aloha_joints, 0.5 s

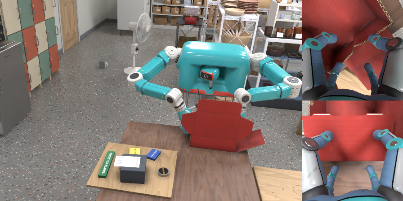R joints 56 48 -55 102 89 -64 102, 453 -97 87, 1 57 -82, 70 -59 -40, 92, tips 0 -53 123, 55 0 123, 0 53 123, -53 0 123. L joints 76 43 -74 101 -98 85 -107, 449 136 87, 1 0 -100, -100 0 -1, 72, tips 0 46 122, 45 0 123, 0 -40 122, -45 0 123. Torso joints 414. Base. Camera 1880 -166 940, -89 -11 -45, -14 99 4
[1.334, 0.749, -1.292, 1.756, -1.704, 1.475, -1.873, 0.57, 0.000, 0.046, 0.122, 0.045, 0.000, 0.123, 0.000, -0.040, 0.122, -0.045, 0.000, 0.123, 0.972, 0.829, -0.961, 1.783, 1.547, -1.116, 1.777, 0.73, 0.000, -0.053, 0.123, 0.055, 0.000, 0.123, 0.000, 0.053, 0.123, -0.053, 0.000, 0.123, 0.414, 0.000, 0.000, 0.000]

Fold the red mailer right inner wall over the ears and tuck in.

[1.325, 0.746, -1.299, 1.747, -1.708, 1.469, -1.881, 0.61, 0.000, 0.045, 0.123, 0.045, 0.000, 0.123, 0.000, -0.045, 0.123, -0.045, 0.000, 0.123, 1.164, 0.675, -1.136, 1.697, 1.386, -1.342, 1.990, 0.60, 0.000, -0.045, 0.123, 0.046, 0.000, 0.123, 0.000, 0.046, 0.123, -0.046, 0.000, 0.123, 0.413, 0.000, 0.000, 0.000]
